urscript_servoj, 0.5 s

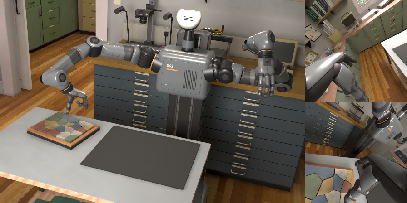R joints 81 88 -100 68 -50 107 31, 453 -446 143, -2 -1 -100, -78 63 1, 61, tips 17 -7 124, 28 99 125, 6 44 75, -13 40 67. L joints -14 84 64 134 91 -108 48, 370 401 384, 0 0 -100, -96 -29 0, 96, tips 17 13 122, 29 -106 123, 6 -107 125, -18 -107 121. Torso joints 605. Base. Camera 1947 373 990, -87 -25 -42, -30 95 6
servoj([1.4163, 1.5356, -1.7384, 1.1813, -0.8712, 1.8717, 0.5417]) # right
rq_move(92) # right
set_thumb([0.017, -0.007, 0.124]) # right
set_index([0.028, 0.099, 0.125]) # right
set_middle([0.006, 0.044, 0.075]) # right
set_ring([-0.013, 0.040, 0.067]) # right
servoj([-0.2392, 1.4614, 1.1170, 2.3358, 1.5923, -1.8821, 0.8455]) # left
rq_move(0) # left
set_thumb([0.017, 0.013, 0.122]) # left
set_index([0.029, -0.106, 0.123]) # left
set_middle([0.006, -0.107, 0.125]) # left
set_ring([-0.018, -0.107, 0.121]) # left
set_torso([0.605])
set_base([0.000, 0.000, 0.0000])

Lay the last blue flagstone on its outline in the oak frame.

servoj([1.4566, 1.5296, -1.7121, 1.1696, -0.8702, 1.9278, 0.5797]) # right
set_thumb([0.018, -0.007, 0.124]) # right
set_index([0.029, 0.098, 0.125]) # right
set_middle([0.006, 0.044, 0.074]) # right
set_base([0.000, 0.000, -0.0002])
